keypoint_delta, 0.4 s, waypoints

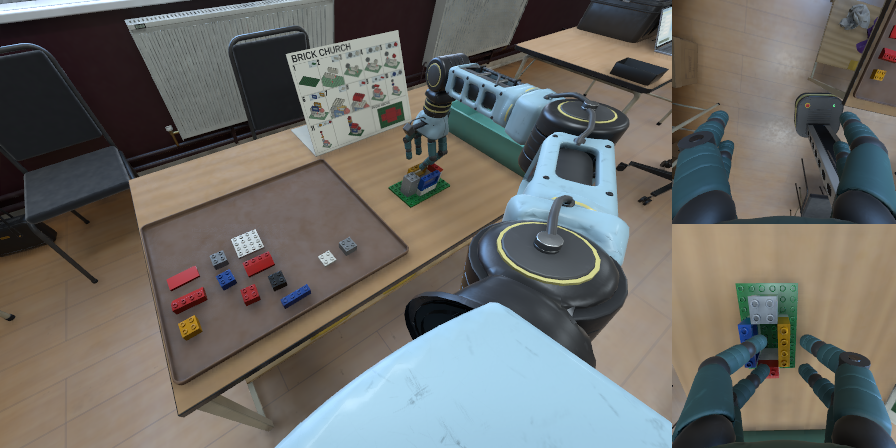R 235 460 624, -1 100 3, -56 -3 83, 34, tips 19 -25 132, 19 25 132, -19 24 132, -19 -24 132. L -483 241 -65, 0 100 0, 72 0 70, 112, tips 19 66 131, 19 -66 131, -19 -66 131, -19 66 131. Head -44 50. Camera 556, 0 77 64, 100 0 0

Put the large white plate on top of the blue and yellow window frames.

R499501500547501436459497565t500460499i500541499m500541499r500459499 L500500500501500500501500500
